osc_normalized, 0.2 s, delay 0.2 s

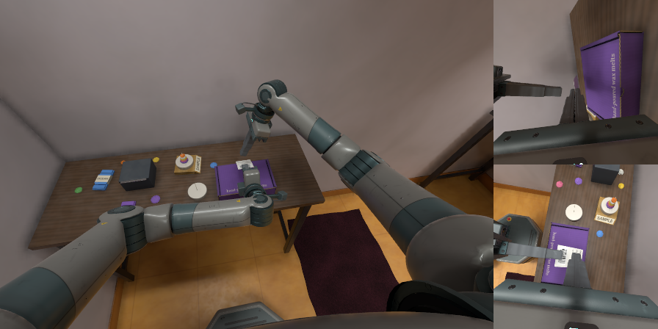R 680 -101 187, 0 34 -94, 100 1 0, 0. L 629 -97 153, 91 1 -42, -42 -1 -91, 0. Base. Camera 132 -15 804, 62 -11 -78, -18 -98 0

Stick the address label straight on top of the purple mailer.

[-0.002, -0.002, -0.004, 0.000, 0.000, 0.000, 1.00, -0.013, 0.011, -0.078, 0.000, 0.000, 0.000, 1.00, 0.000, 0.000, 0.000]
